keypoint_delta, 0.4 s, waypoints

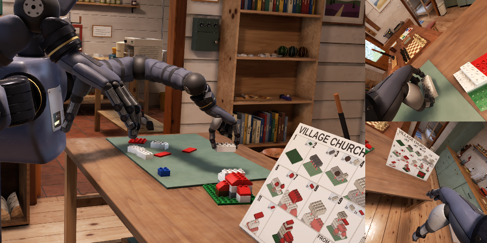R -134 186 851, 0 100 0, 100 0 -2, 96, tips 15 -12 123, 21 106 124, 4 106 125, -13 107 122, -28 104 102. L 152 381 1585, -1 100 0, -97 0 -26, 35, tips 15 -18 124, 16 -90 126, 6 -45 62, -10 -43 56, -22 -42 51. Base. Camera 1295, 1 19 98, 100 -5 0

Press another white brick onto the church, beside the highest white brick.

R500501500 L513510413514499505485499496t502476494i502528498m500500500r500500500l501501501 B500500500
